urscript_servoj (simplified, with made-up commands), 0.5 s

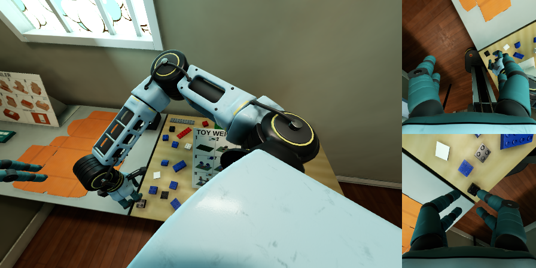R joints 95 12 -115 103 -90 66 109, 373 7 900, -1 -1 -100, -94 33 0, 28, tips 19 -22 131, 19 22 131, -19 22 131, -19 -22 131. L joints 111 42 -93 101 -73 98 -30, 458 154 1143, 0 0 -100, 0 -100 0, 112, tips 19 66 131, 19 -66 131, -19 -66 131, -19 66 131. Torso joints 749. Base. Head -52 54. Camera 100 -57 1440, 36 -46 -81, -79 -62 0
right: servoj([1.6577, 0.2087, -2.0130, 1.7994, -1.5792, 1.1458, 1.9068])
right: rq_move(192)
right: set_thumb([0.019, -0.022, 0.131])
right: set_index([0.019, 0.022, 0.131])
right: set_middle([-0.019, 0.022, 0.131])
right: set_ring([-0.019, -0.022, 0.131])
left: servoj([1.9377, 0.7306, -1.6275, 1.7569, -1.2676, 1.7049, -0.5314])
left: rq_move(0)
left: set_thumb([0.019, 0.066, 0.131])
left: set_index([0.019, -0.066, 0.131])
left: set_middle([-0.019, -0.066, 0.131])
left: set_ring([-0.019, 0.066, 0.131])
set_torso([0.749])
set_base([0.000, 0.000, 0.0000])
set_head([-0.9064, 0.9415])

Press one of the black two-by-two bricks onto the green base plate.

right: servoj([1.5101, 0.0829, -2.0954, 1.6577, -1.6944, 1.0537, 1.7808])
right: rq_move(193)
right: set_index([0.019, 0.021, 0.131])
right: set_middle([-0.019, 0.021, 0.131])
right: set_ring([-0.019, -0.021, 0.131])
set_base([0.000, 0.000, 0.0001])
set_head([-0.9040, 0.9408])
